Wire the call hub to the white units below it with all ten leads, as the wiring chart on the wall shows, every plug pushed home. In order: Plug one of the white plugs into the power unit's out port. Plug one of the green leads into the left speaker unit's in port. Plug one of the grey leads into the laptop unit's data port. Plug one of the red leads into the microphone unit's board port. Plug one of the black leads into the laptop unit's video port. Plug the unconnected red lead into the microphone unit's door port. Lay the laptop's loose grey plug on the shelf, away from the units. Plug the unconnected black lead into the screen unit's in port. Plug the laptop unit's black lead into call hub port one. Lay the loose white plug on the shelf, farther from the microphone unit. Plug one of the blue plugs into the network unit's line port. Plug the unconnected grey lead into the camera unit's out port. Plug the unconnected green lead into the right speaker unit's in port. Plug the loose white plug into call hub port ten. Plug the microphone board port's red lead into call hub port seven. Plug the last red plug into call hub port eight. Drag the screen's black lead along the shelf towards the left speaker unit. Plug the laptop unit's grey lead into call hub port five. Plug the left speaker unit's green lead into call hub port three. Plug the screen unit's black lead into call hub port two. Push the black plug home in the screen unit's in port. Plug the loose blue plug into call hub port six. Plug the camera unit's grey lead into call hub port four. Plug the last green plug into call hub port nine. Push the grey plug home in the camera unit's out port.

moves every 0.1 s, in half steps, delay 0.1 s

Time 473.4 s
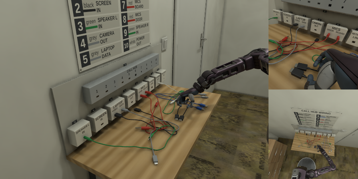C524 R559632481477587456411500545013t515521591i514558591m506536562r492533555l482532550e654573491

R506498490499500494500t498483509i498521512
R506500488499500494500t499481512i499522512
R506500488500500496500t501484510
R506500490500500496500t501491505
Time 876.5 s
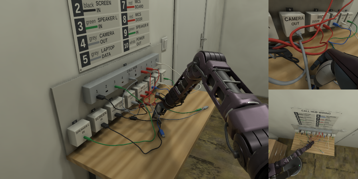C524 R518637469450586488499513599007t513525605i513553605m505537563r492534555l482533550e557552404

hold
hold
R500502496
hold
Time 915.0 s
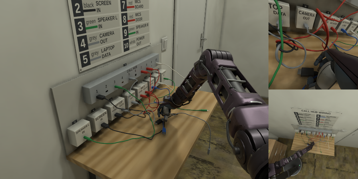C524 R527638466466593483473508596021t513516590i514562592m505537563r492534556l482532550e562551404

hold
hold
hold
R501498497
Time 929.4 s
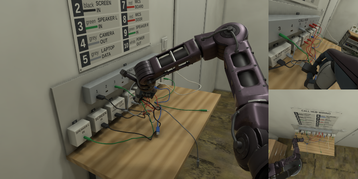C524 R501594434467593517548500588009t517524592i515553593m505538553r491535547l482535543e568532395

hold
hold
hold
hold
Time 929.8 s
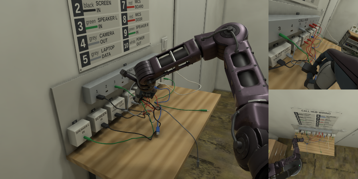C524 R501594434467593517548500588009t517524592i515553593m505538553r491535547l482535543e568532395

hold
R485494505502502499500e480494496
R470490512502504499500e458484491
R455488517504504498500e441480488
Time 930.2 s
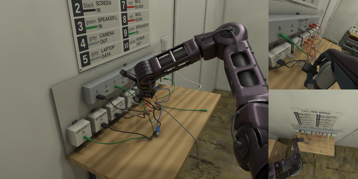C524 R500594435467593518548500588008t517524592i515553593m505538553r491535547l482535543e566531395

R450486520504504498500e436484486
R446484521504504498500e435494489
R449484522504506500500e434496487
R454486520504504500500e439494483
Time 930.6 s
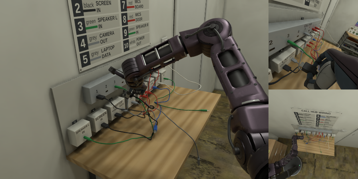C524 R491591439470593521551498586008t517524592i515553593m505538553r491535547l482535543e554528392

R462490514504502500500
R477492507
hold
hold
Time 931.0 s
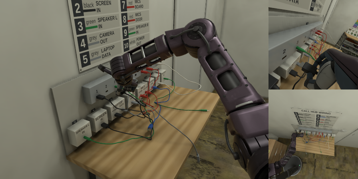C524 R483590442470593523553495585008t517524592i515553593m505538553r491535547l482535543e544528390

hold
hold
hold
hold
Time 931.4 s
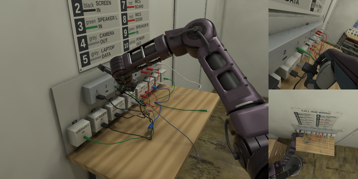C524 R483589443470592524553495585008t517524592i515553593m505538553r491535547l482535543e544528390

hold
hold
hold
hold
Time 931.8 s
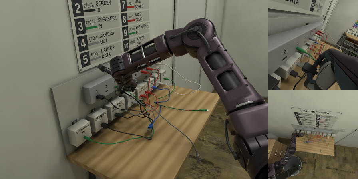C524 R483589443470592524553495585008t517524592i515553593m505538553r491535547l482535543e544528390

hold
hold
hold
hold
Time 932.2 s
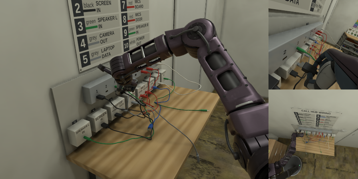C524 R483589443470592524553495585008t518524592i515553593m505538553r491535547l482535543e544528390

hold
hold
hold
hold
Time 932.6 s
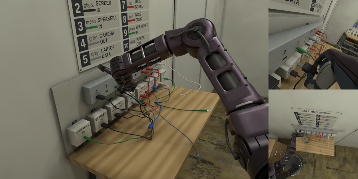C524 R483589443470592524553495585008t518524592i515553593m505538553r491535547l482535543e544528390

hold
R485508510503504501500
R469520519504506503500
R457522527
R457514527502502504500
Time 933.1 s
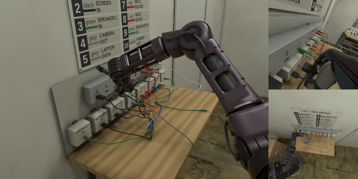C524 R480591445470592525555495584008t518524592i515553593m505538553r491535547l482535543e540530390

R475506517
R491500504
hold
hold
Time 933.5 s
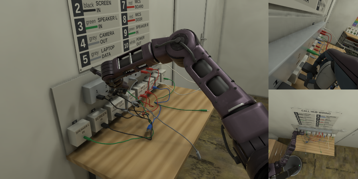C524 R474594449469592526556495583008t518524592i515553592m505538553r491535547l482535543e534534390

hold
hold
hold
hold
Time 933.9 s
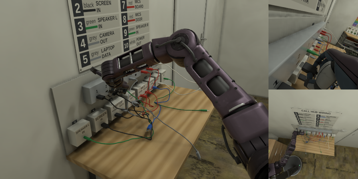C524 R474593449469591526555495583008t518524592i515553592m505538553r491535547l482535543e534534390

hold
hold
hold
hold
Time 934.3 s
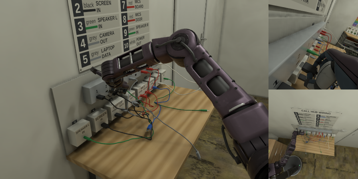C524 R474593449469591526555495583008t518524592i515553592m505538553r491535547l482535543e534534390

hold
hold
R496498500502500499500
R488498503504500498500
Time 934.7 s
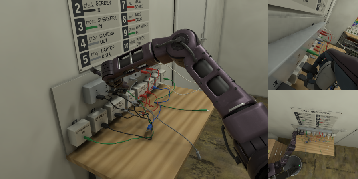C524 R474593449469591526555495583008t518524592i515553592m505538553r491535547l482535543e534534390

R485498505
R487498506
R493498503
hold
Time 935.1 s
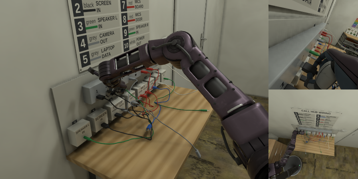C524 R472593450470591527556493583009t517524592i515553593m505538553r491535547l482535543e531535390

hold
hold
hold
R497496499
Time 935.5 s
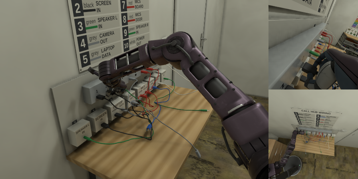C524 R472593450470591528556493583009t517524592i515553593m505538553r491535547l482535543e531535390

R498494501498498501500
hold
hold
R489498501501502502500
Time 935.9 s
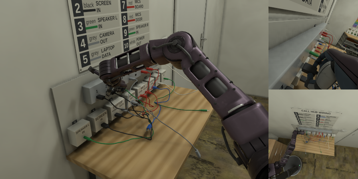C524 R472593451469591527555494583009t516524592i515553593m505538553r491535547l482535543e531535390

R484498503499504503500
R478498506499506503500
R477500509498506501500i506474480r500501499
R478500506498504501500
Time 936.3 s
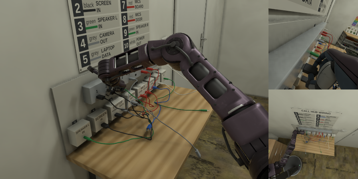C524 R471593451469591527557495582008t513525591i514553593m505538553r491535547l482535543e529537390

hold
hold
hold
hold
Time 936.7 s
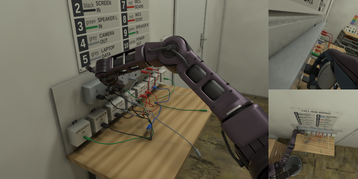C524 R470593452469591527559496581008t511525591i515553593m505538553r491536547l482535543e527538389

R493498499t507523486i505476482
R496500497t503511495i502487494
R498500496t500499500i500501500
R500500496t500497500i500503500
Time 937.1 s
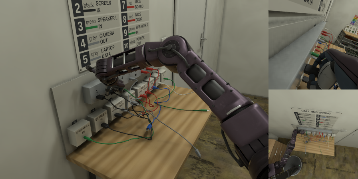C524 R470593452469591527559496581008t511525591i515553593m505538553r491536547l482535543e527538390

Rt499495501i500505500
R505498496t500492500i499508499m500499503r500500501l500500501
R520492486t501496499i499506498m500499506r500498505l500498504
R541486474t502499499i499502498m500499506r500499504l500499503
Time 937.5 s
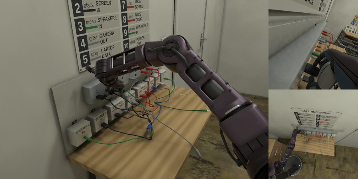C524 R470593452469591527559496581016t511519591i514559593m505537554r491536547l482535543e528537390

R563478459i500499499m500500505r500497504l501498504
R576474450t502501500m500500503r500498503l501499503
R571474453i500499500m500500502r500499503
R555480463t501500500
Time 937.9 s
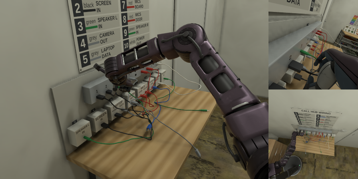C524 R480589445469591527558496581018t513518590i514561591m505537561r492533553l482533548e540529390

R530490479m500500501l500500501
Rr500501501l500500501
R501500497
hold
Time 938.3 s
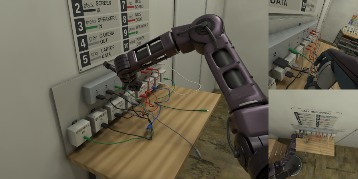C524 R488587440469591527559496581018t514519590i514560591m505536562r492533554l482533549e548525389

Rr500500501
hold
R499498494t501505500i501495500
R494500478
R490500456498498501500i500495500
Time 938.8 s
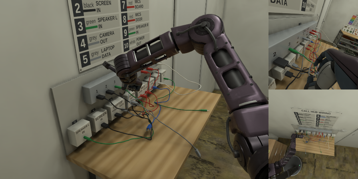C524 R488587440469591527559496581016t514519590i514559591m505537562r492534556l482533550e548525389

R483502433497496504500t500502500i500498500
R478504417497494504500i499500500
R477522418496494502500t500503498i501494498m500500499r500500499
R478542431496494502500t500501500i500499500m500500501r500500499
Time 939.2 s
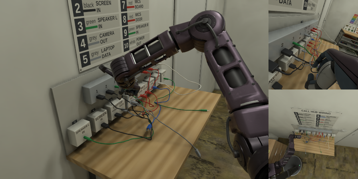C524 R485588428467591525557498582010t515524591i514555592m505537562r492534556l482533550e547522386

R481568460t500504498i501495498m500500499l500500499
R485582487498498501500t500499501i500502501m500500501r500500501l500500501
R485588510r500500501l500500501
R483582524
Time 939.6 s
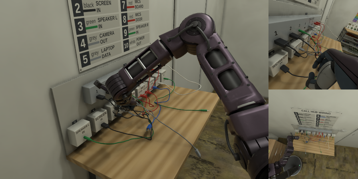C524 R481600419466591523555500584005t515527589i515552590m505536562r492534555l482533550e540525386

R472568540
R462552551t500499500
R461534554
R470518543
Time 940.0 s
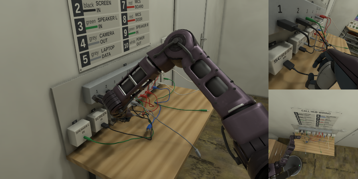C524 R475614427466591522555500584008t515525590i515554592m505536563r492534556l482533550e531535390

R483506524
hold
R500496500
hold
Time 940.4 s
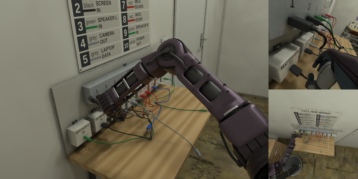C524 R471617433466591522555500584009t515524590i515554592m505536563r492534556l482533550e527540390

hold
hold
R495512503
R486524509
R483532510
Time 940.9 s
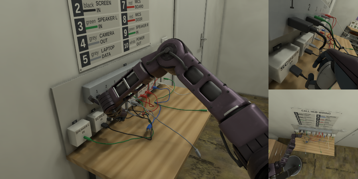C524 R470618434466591522555500584009t515524590i515554592m505536563r492534556l482533550e527540390

R484530508
R491526504
R495522503
R498522501
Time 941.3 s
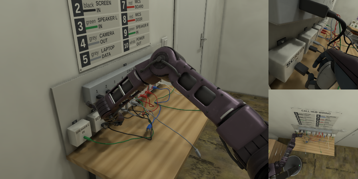C524 R467624436466591522555500584009t515524590i515554592m505536563r492534556l482533550e522545390

R500520500
R501512497
hold
R501498497
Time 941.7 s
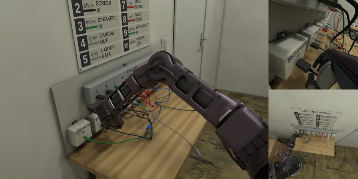C524 R467628436466591522555500584009t515524590i515554592m505536563r492534556l482533550e520548390

hold
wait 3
R503498496
hold
hold
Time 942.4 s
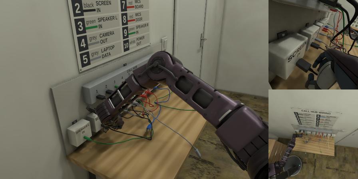C524 R467628436466591522555500584009t515524590i515554592m505536563r492534556l482533550e520548390

R502498499
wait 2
R500498500500498500500t500505500i500495500
hold
R500500500i500495500
Ri501495500
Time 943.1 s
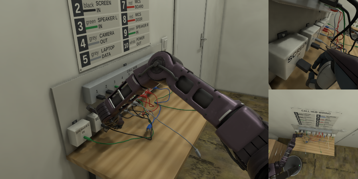C524 R467628436466591522554500584003t515528590i515550592m505536563r492534556l482533550e520548390

Ri501495500
Rt500502500i501495500
Rt500501500i500499500
Rt501508496i501492495m500500498r500500499l501500499
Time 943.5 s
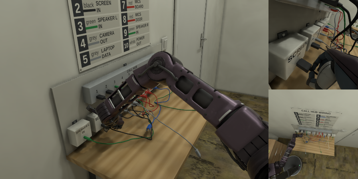C524 R467629436466591522554500584000t514529591i516545593m505536563r492534556l482533550e520548390

Rt502516490i503484488m500500497r500500497l501500498
Rt503521486i505480484
Rm500500497r500500497l500500498
Rt503521486i505481484l500500498
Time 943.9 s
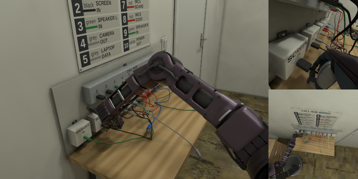C524 R467629436466591522554500584000t515531589i516544591m505536560r492534554l482533549e520548390

Rt503522485i505480483m500500497r500500498
R500496504500502500500r500500498l501500498
R501494511498504501500m500500497r500500498
R493494514498506501500r500500498l500500498
R482496513498506501500
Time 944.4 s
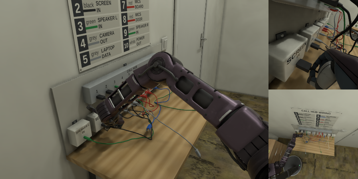C524 R467628437466591522555500584000t515532589i516544591m505536556r492534551l483533546e520548391

R476498509498506501500t504520486i505481484m500501498r500501498l500501498
R470496512497506504500t504520485i505481482
R468500513t505521485i505480482
R471500514r500501499l500501499
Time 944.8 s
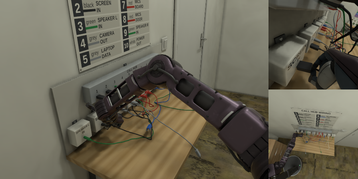C524 R466628438466592522559502580000t513536589i516541591m505537553r492534548l482534544e518551390

hold
Rt506521484
Ri506479480r499501499
Rt507522482i506479479
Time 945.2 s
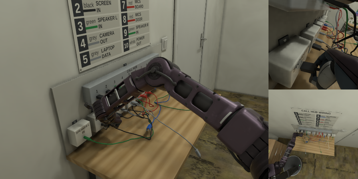C524 R464628440466591522560503580000t512536590i516540591m505538550r492535547l482535543e517552390

hold
R486498502
R492498502
R496498497
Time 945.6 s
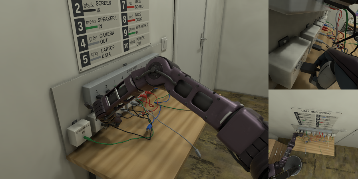C524 R464628440465591522560503580000t512536590i516540592m505538550r491536547l482535543e517552390

R503500492501496497500
R506498488503494496500m500500502
R506496490503494496500
hold
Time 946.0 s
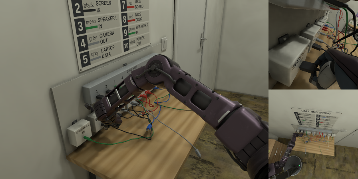C524 R465628439466591522558502582000t512536590i516540592m505538552r491536547l482535543e519550390

R497496499500502500500
R491496504498504501500
R484496508496506502500
R484496508
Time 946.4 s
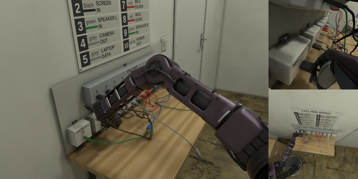C524 R465628439466592522558501582000t512536590i516540592m505538551r491536547l482535543e518550390

R486496507
R486498504500500500500
Rt509518486i505483482
Rt509517487
